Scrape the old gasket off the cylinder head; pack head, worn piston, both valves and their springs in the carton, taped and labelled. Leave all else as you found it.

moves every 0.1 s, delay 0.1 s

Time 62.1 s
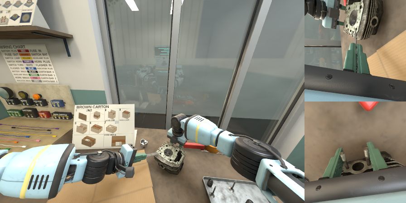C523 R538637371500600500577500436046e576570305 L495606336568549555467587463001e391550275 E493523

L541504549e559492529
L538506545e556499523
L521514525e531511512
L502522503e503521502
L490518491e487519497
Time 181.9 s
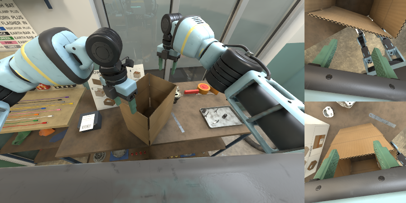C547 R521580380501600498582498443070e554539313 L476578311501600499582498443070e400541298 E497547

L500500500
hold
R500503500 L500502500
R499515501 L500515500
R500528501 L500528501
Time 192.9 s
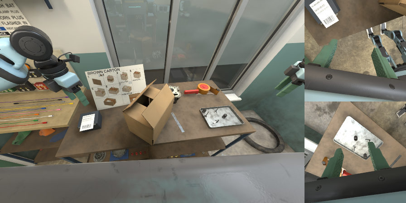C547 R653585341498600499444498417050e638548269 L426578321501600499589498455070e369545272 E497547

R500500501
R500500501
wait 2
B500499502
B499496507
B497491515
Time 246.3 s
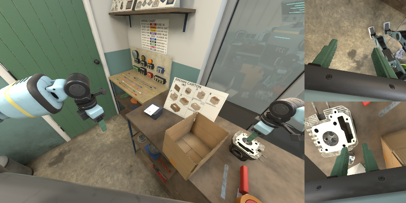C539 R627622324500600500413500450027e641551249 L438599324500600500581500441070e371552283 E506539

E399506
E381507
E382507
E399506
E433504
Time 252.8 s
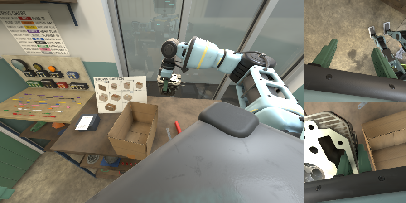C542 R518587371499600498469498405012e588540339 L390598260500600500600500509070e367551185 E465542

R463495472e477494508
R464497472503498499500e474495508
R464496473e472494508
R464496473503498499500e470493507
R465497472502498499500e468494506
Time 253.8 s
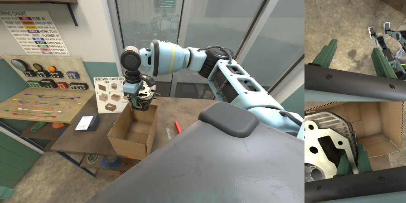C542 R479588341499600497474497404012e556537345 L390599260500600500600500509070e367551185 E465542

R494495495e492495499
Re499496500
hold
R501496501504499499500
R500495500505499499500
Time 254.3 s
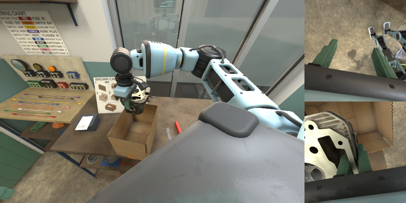C542 R474588337499600497474497403012e551536345 L391598259500600500600500509070e367551184 E465542

R500495500505500498500
R501495500
R501495500504500499500
hold
hold
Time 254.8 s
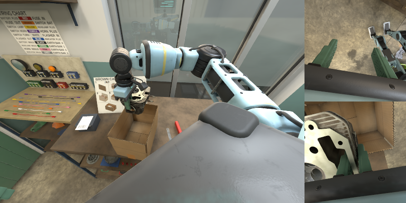C542 R474588337500600499475499403012e551536345 L391598259500600500600500509070e367551184 E465542

R500508500
R500520499504499499500
R500524499
R500520500e499508500
R500518500e499507500
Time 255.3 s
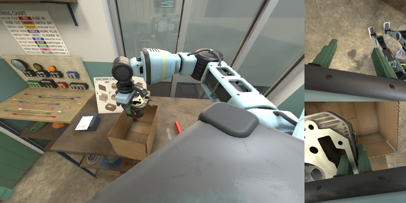C542 R474596336500600500476500403012e550540346 L391598259500600500600500509070e367551184 E465542

R500518499e498507500
R500518500e498507501
R500516501e498506501
R501517500e498506500
R500517500e497506500
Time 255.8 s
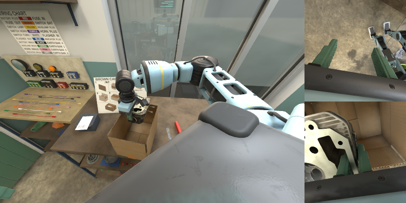C542 R473609336500600500476500403012e550546346 L391599260500600500600500509070e367551185 E465542

R500516500e497505500
R501517500e497506500
R500508500e498502500
Re498498500
Re499496500
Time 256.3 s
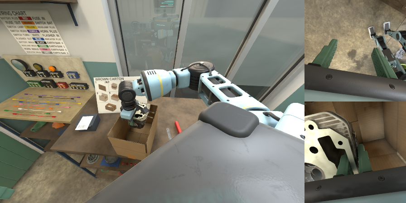C542 R473619336500600500476500403012e549551346 L391598260500600500600500509070e367551185 E465542

Re499495500
hold
hold
R500510501e497504500
R500526501e496511499
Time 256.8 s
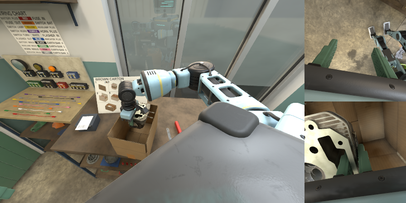C542 R473619336500600500476500403012e549551346 L391598260500600500600500509070e367551185 E465542

R501534500e495515499
R500531501e495514498
R500531500e493514498
R500531500e493514497
R500530500e493514497
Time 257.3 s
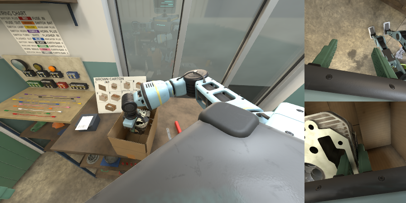C542 R473638336500600500476500403012e547560345 L391598260500600500600500509070e367551185 E465542

R501526500e493512497
R501521500e494510498
R500516501e494507498
R500512501e495505498
R500508500e496503498
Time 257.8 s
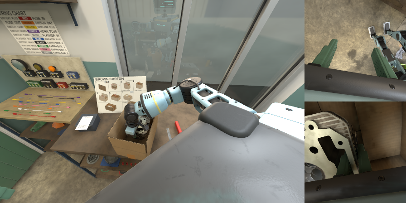C542 R473653336500600500476500403012e544568343 L391598259500600500600500509070e367551185 E465542

Re497501499
R501500499e498500500
Re498499501
hold
hold
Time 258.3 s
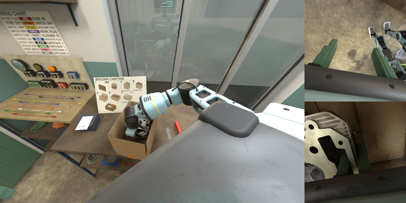C542 R473656337500600502476502403012e543569343 L391599260500600500600500509070e367551185 E465542

R500496500503500499500
hold
hold
hold
R500496499503500499500
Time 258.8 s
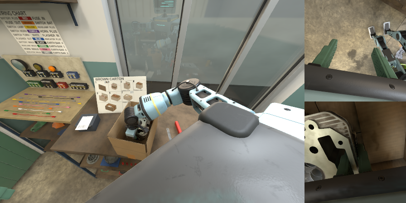C542 R473656336500600503476503403012e543569343 L391598259500600500600500509070e367551185 E465542

hold
hold
hold
R500495499503500499500
hold
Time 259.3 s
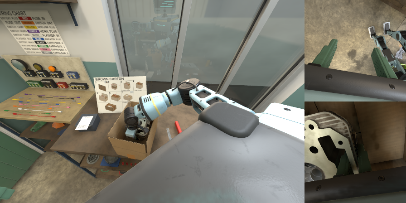C542 R473656336500600503476503403012e543569343 L391598259500600500600500509070e367551185 E465542

hold
R500496501
hold
R500500501500500500510
R500500501500500500506
hold
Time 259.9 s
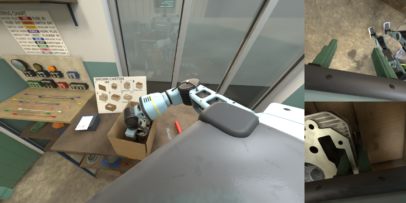C542 R473655336499600502476502403012e544569343 L391598260500600500600500509070e367551185 E465542

hold
R501498500500500500500
R501492502497500500500
R501487503
R500484502
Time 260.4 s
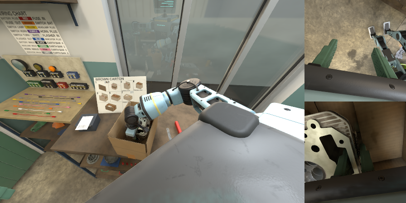C542 R473654336500600501476501403018e544569344 L391599260500600500600500509070e367551185 E465542

R500481501500500500507
R500477501
R501472500
R500467499
R500463500e503478504
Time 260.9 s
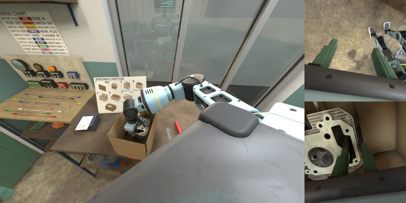C542 R473643337499600500476500403025e547563345 L391598260500600500600500509070e367551185 E465542

R500457500
R500453500
R500451500
R500452500
R500452499e502475500
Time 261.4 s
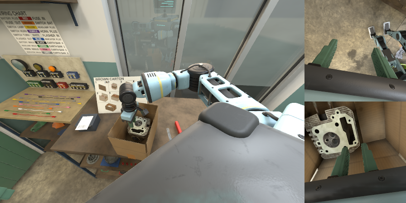C542 R473619337499600500476500403025e549551346 L391598259500600500600500509070e367551185 E465542

R500460499
R500480500
hold
hold
hold
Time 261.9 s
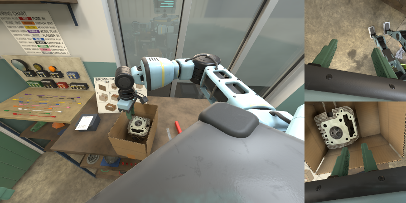C542 R474604336500600500476500403025e550544346 L391598259500600500600500509070e367551185 E465542

R515500522
R530501544
R538502553
R538502553501500500500e532500497
R536502552e527499496
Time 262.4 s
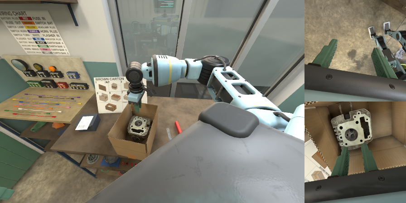C542 R484604351500600499476499403025e561545346 L391598259500600500600500509070e367551185 E465542

R535501552e522501496
R536502551e517502497
R537503552e513502498
R536504552e508503498
R533505549e502503499
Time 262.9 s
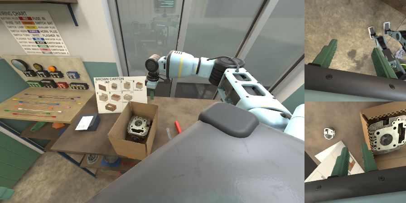C542 R504606379500600499476499403025e572546344 L391598259500600500600500509070e367551185 E465542

R526513543502502501500
R517525535502505503540
R505538526504510507540
R495548518505514510540
R489556512505516511534
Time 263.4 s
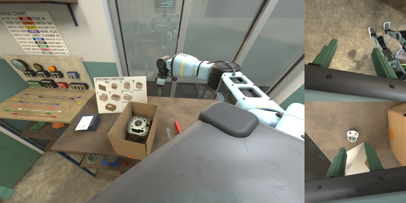C542 R515616401494600502468500405044e572551345 L391598260500600500600500509070e367551185 E465542

R486559509505515510500e493527499
R485562507503509507500e482528499
R486558506e473529499
R490537502
R495514499
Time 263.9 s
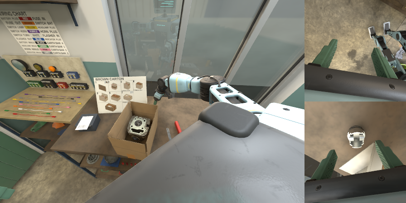C542 R510647406482598510451500413078e564566344 L391598260500600500600500509070e367551185 E465542

hold
hold
R499501500
hold
R498507501
